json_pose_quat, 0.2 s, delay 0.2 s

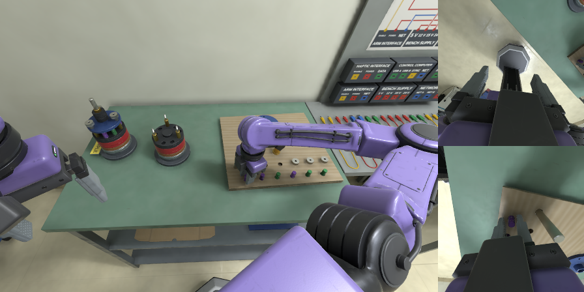R 350 -320 40, 0 0 -100, 99 -12 0, 26. L 349 84 306, 0 0 -100, 0 -100 0, 94. Base. Head -34 49. Camera 115 -45 591, 55 -37 -75, -57 -83 0
{"right": {"position": [0.350, -0.320, 0.040], "rotation": [0.000, 0.749, 0.662, 0.000], "gripper": 0.026}, "left": {"position": [0.349, 0.084, 0.306], "rotation": [0.000, -1.000, 0.000, 0.000], "gripper": 0.094}, "base": [0.000, 0.000, 0.000], "head": [-0.600, 0.848]}

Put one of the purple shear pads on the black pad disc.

{"right": {"rotation": [0.001, 0.750, 0.662, 0.001], "gripper": 0.007}, "left": {"position": [0.349, 0.085, 0.306]}}
